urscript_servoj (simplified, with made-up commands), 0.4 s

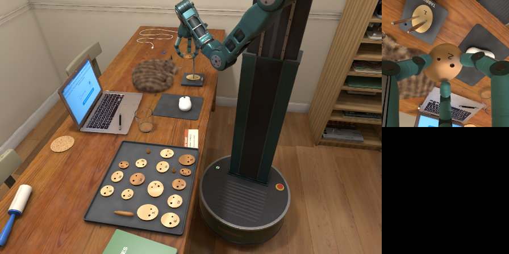R joints 111 28 103 -32 -102 -142, -141 -403 217, 0 0 -100, 96 27 0, 49, tips 0 -31 152, 29 17 153, -30 17 152. Torso joints 707. Base. Camera 983 117 827, -68 -31 -67, -40 92 -2
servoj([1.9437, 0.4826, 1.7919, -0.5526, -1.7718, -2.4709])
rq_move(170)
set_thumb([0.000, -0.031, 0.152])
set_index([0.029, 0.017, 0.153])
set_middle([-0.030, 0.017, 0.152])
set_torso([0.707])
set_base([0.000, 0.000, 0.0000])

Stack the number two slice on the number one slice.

servoj([1.9392, 0.4810, 1.7952, -0.5571, -1.7734, -2.4697])
rq_move(195)
set_thumb([0.000, -0.021, 0.149])
set_index([0.017, 0.010, 0.149])
set_middle([-0.018, 0.010, 0.148])
set_base([-0.022, 0.000, 0.0016])
